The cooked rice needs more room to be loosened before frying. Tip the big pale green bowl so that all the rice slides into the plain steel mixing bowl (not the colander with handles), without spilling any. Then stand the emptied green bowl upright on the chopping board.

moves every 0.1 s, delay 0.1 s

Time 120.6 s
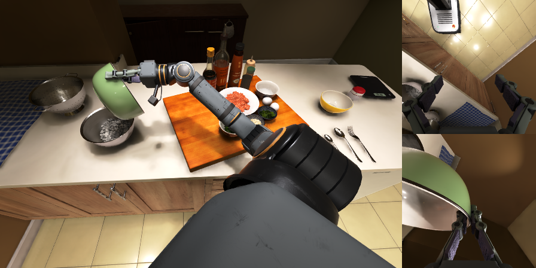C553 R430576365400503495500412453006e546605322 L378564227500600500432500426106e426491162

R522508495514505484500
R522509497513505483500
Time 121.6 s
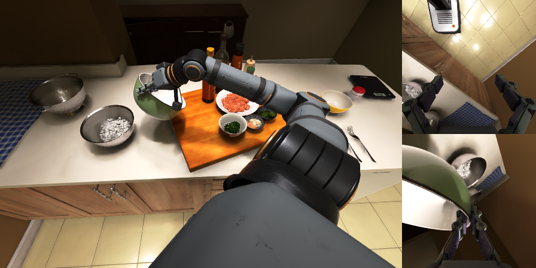C553 R450591365419555521447448433006e571580330 L378564227500600500433500426106e426491163

R527525504509504479500
R526526505509505479500
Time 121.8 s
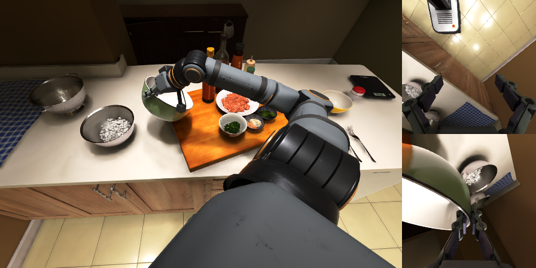C553 R455596366427564525440458432006e572578330 L378564227500600500432500426106e426491163

R525527505508505479500
R524528505508505479500
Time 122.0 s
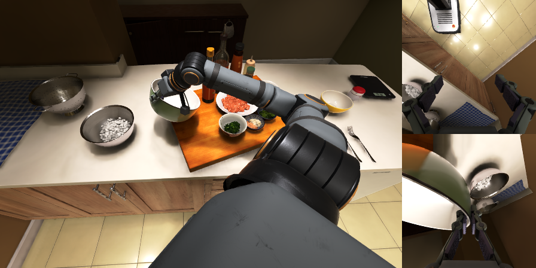C553 R459601368437571531432470433006e571581330 L378564227500600500432500426106e426491163

R523530506507505479500
R522531506507505479500
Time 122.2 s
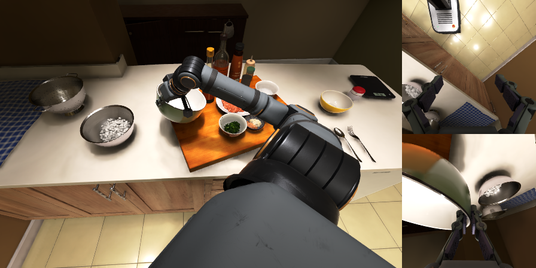C553 R463606369447577536427481434006e567589327 L378564227500600500433500426106e426491163

R520531505506505479500
R519529504505504480500
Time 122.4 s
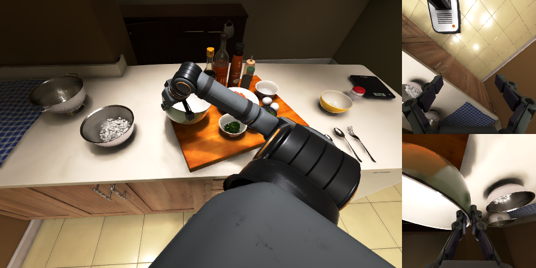C553 R467612371458581540423492436006e562597324 L378564227500600500433500426106e426491163

R516527502504503485500
R514525501503502490500
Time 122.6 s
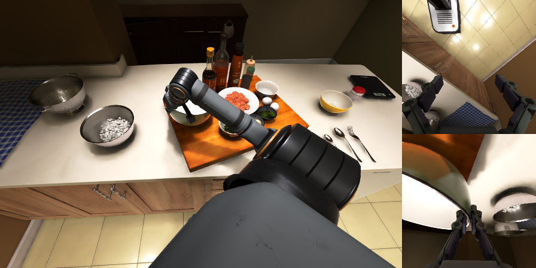C553 R470618372469585543421502438006e555605319 L378564227500600500433500426106e426491163

R510521499502501494500
R507517499
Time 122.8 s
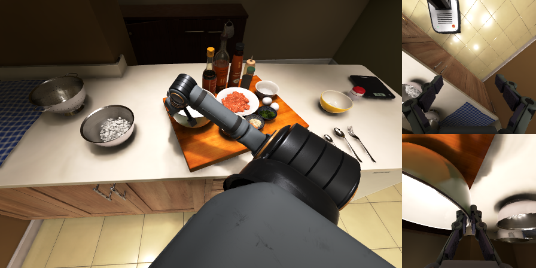C553 R472623372473585545421506439006e554608316 L378564227500600500433500426106e426491163

R503513498
R502511498
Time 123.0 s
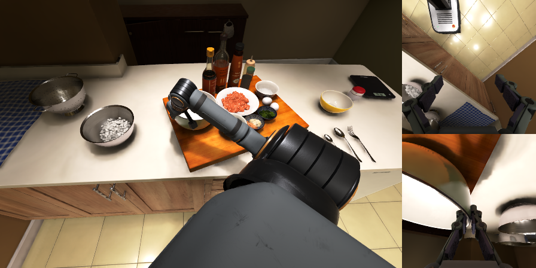C553 R472626372474586544421507439006e554609314 L378564227500600500433500426106e426491162

R501507498
R501505498
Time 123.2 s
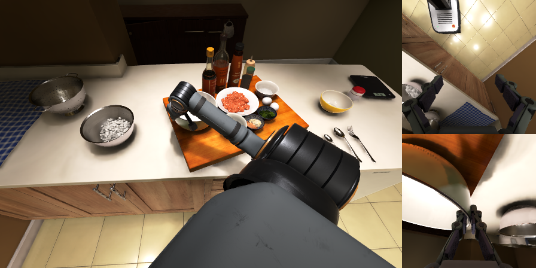C553 R472628372474586545421508439006e553611312 L378564227500600500432500426106e426491163

hold
R502500499
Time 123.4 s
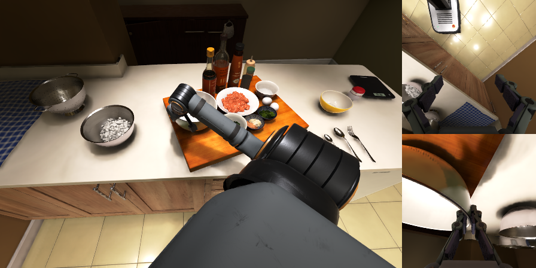C553 R472629372475585545421509440006e553612311 L378564227500600500432500426106e426491163

hold
hold
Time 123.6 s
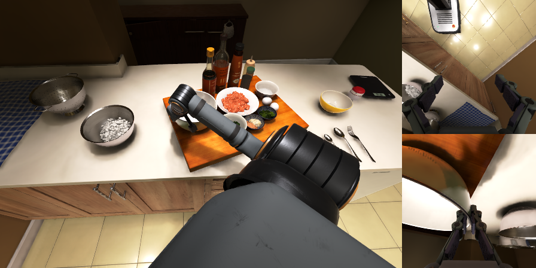C553 R472630372475585546421509439006e553612311 L378564227500600500432500426106e426491163

hold
R501500500500500498534
hold
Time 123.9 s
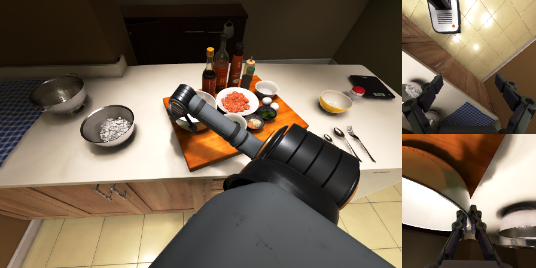C553 R472630372475585546421509439006e553612311 L378564227500600500432500426106e426491163

hold
hold
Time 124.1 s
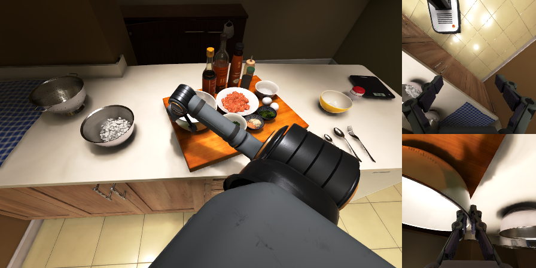C553 R472630372475585546421510440008e552612311 L378564227500600500433500426106e426491163

hold
hold
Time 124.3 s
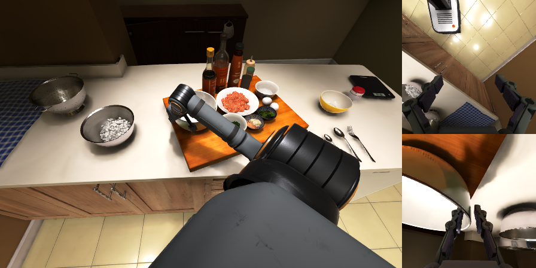C553 R472630372476586546421510439030e552613311 L378564227500600500432500426106e426491163

hold
hold
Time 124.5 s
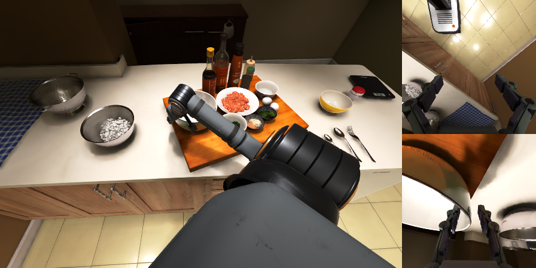C553 R472630372476586545421510439040e552613311 L378564227500600500433500426106e426491163

hold
R502496498
R503492496
R505484491
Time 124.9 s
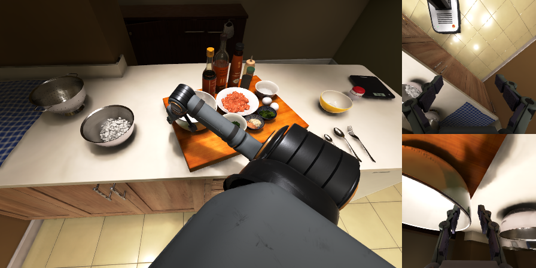C553 R472630372476586545421510439040e552613311 L378564227500600500432500426106e426491163

R507477488500500500540
R509469485500500500540
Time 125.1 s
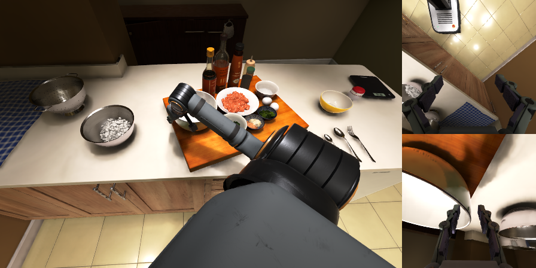C553 R473628371476586546421510439040e553612311 L378564227500600500433500426106e426491163

R509464484500500500540
R509460484500500500540
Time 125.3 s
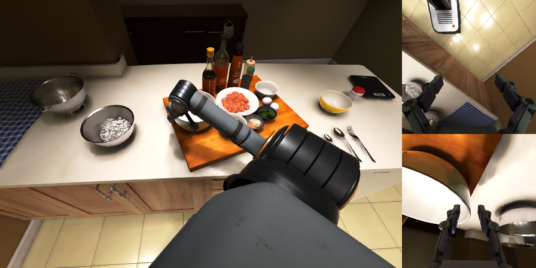C553 R474623369476586546421510439042e555609314 L378564227500600500433500426106e426491163

R508460486500500499540
R507462488500500499540
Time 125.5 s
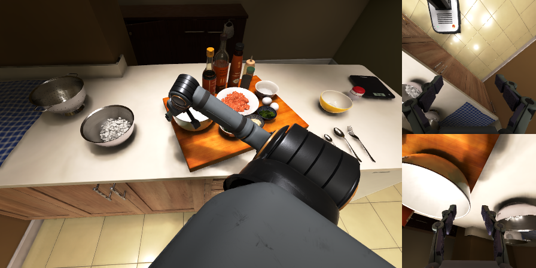C553 R475616366476586546421510440063e557606318 L378564227500600500432500426106e426491163

R506466491500500500530
R505474494
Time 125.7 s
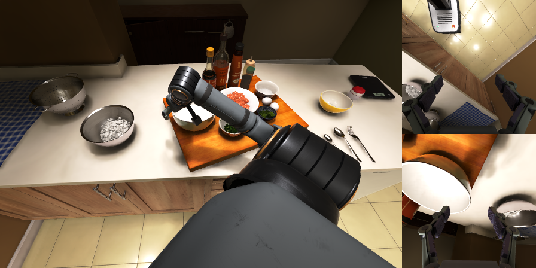C553 R476609364477586546421511439090e558602322 L378564227500600500433500426106e426491163

R504482497
R502491498
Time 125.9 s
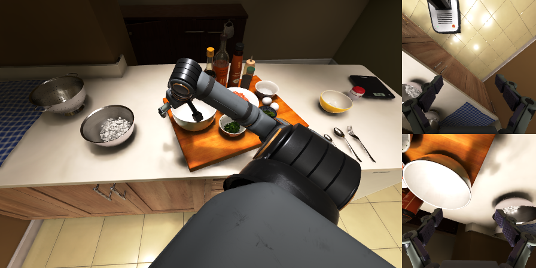C553 R477604362476585546421511440106e559598325 L378564227500600500432500426106e426491163

hold
hold
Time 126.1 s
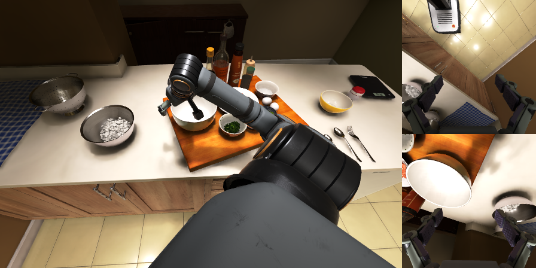C553 R478602362476586546421511440106e559597326 L378564227500600500433500426106e426491163

hold
hold
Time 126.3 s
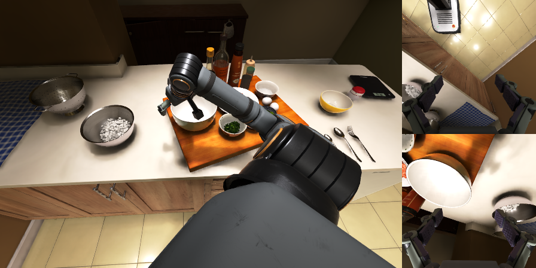C553 R477602362476586546421511440106e559597326 L378564227500600500433500426106e426491163

hold
hold
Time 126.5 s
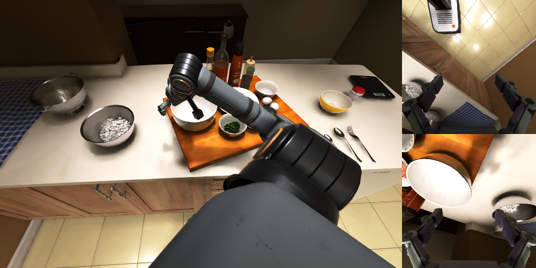C553 R477602362476586546421511440106e559597326 L378564227500600500433500426106e426491163

hold
hold
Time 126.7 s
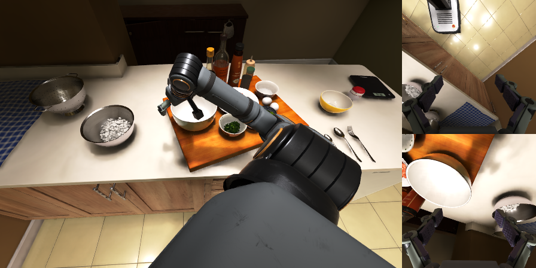C553 R477602362476586546421511440106e559597326 L378564227500600500433500426106e426491163

hold
hold
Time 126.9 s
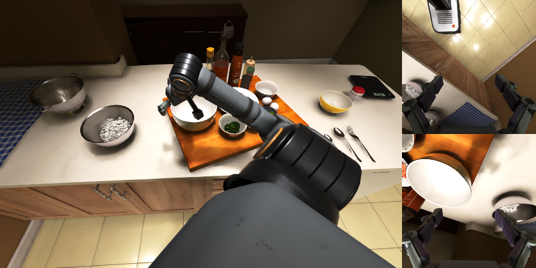C553 R477602362476586546421511440106e559597326 L378564227500600500433500426106e426491163

hold
hold
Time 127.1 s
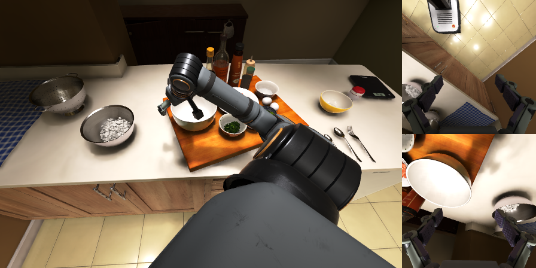C553 R477602362476586546421511440106e559597326 L378564227500600500433500426106e426491163

done
